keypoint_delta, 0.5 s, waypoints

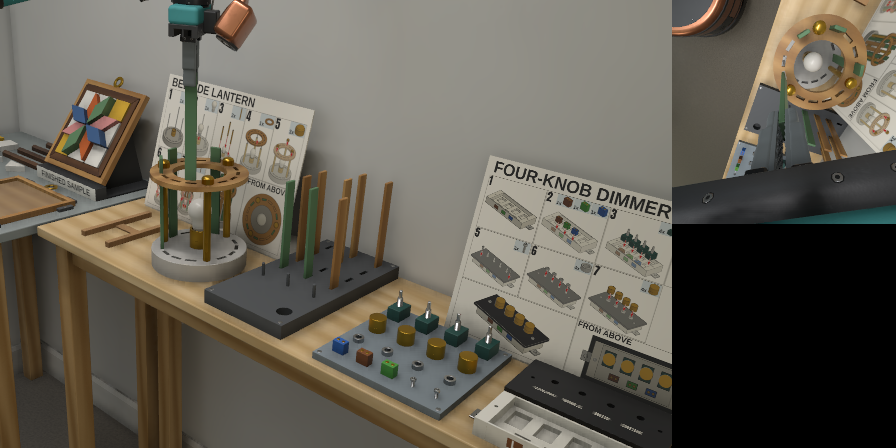R -226 249 1267, 0 100 0, 6 0 100, 5. Camera 619, 3 36 93, 100 -7 0

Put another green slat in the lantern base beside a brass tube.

R499603500501501505501501495
